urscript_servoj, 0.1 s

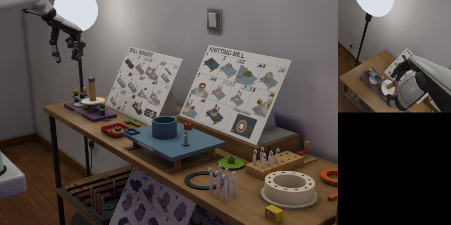R joints -25 -15 100 -30 70 -3, 505 189 263, 0 -1 -100, 98 18 0, 60, tips 22 26 176, 34 107 178, 9 107 178, -14 57 94, -30 55 84. Torso joints 289. Base. Camera -296 -1737 638, 54 79 -30, 82 -57 -2
servoj([-0.4300, -0.2680, 1.7532, -0.5169, 1.2196, -0.0444])
rq_move(143)
set_thumb([0.022, 0.026, 0.176])
set_index([0.034, 0.107, 0.178])
set_middle([0.009, 0.107, 0.178])
set_ring([-0.014, 0.057, 0.094])
set_little([-0.030, 0.055, 0.084])
set_torso([0.289])
set_base([0.000, 0.000, 0.0000])

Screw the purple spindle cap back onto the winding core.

halt
